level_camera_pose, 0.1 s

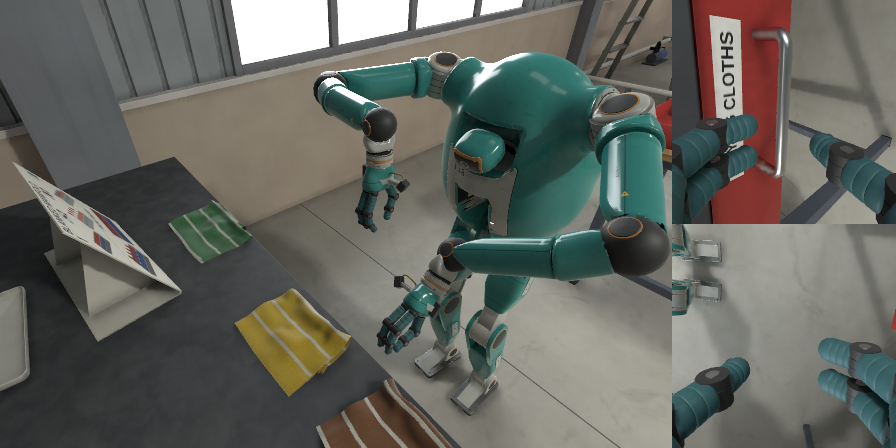R 82 553 777, 1 100 -6, -71 -4 -70, 45, tips 0 -31 146, 12 30 147, -12 30 147. L 94 711 532, -57 72 -40, 58 70 43, 34, tips 0 26 146, 12 -25 147, -12 -25 146. Base. Camera 1513, -2 59 81, 100 4 0
R520638444501600494429496430045t500500500i500500500m500500500 L524678383443572460558570543034t500500500i500500500m500500500 B500500500

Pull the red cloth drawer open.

Rt500499499 L523678383443572460558570543033t500499500i500501500
